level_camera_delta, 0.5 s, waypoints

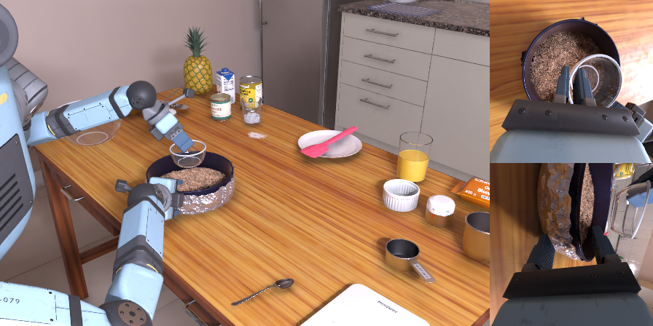R -195 647 1069, 19 47 86, 13 -88 45, 63. L -174 574 1219, 58 82 3, 32 -19 -93, 10. Camera 1461, -1 46 89, 100 2 0

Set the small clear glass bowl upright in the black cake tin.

R500500500500500500488 L501520500500501500490
